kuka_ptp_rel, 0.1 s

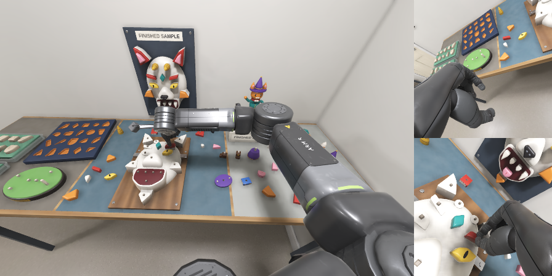R joints 87 19 -92 86 49 -77 80, 581 -42 92, 2 0 -100, 99 -14 2, 0, tips 15 39 124, 17 51 125, 6 43 73, -10 40 65, -21 39 58. L joints 86 118 -65 137 93 -67 23, 271 419 225, 0 0 -100, -100 0 0, 24, tips 15 -20 124, 15 -74 125, 6 -44 74, -10 -40 66, -21 -39 59. Torso joints 293. Base. Camera 87 -27 550, 69 -27 -67, -35 -94 1

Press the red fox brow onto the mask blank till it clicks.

R: PTP_REL {A1 -0.24, A2 0.01, A3 -0.07, A4 -0.22, A5 -0.18, A6 0.26, A7 -0.05}
R: SET_middle({middle_x 0.0, middle_y 0.0, middle_z -1.1})
R: SET_ring({ring_x 0.0, ring_y 0.0, ring_z -1.1})
L: PTP_REL {A1 -0.05, A2 -0.13, A3 0.01, A4 -0.09, A5 -0.05, A6 -0.03, A7 0.04}
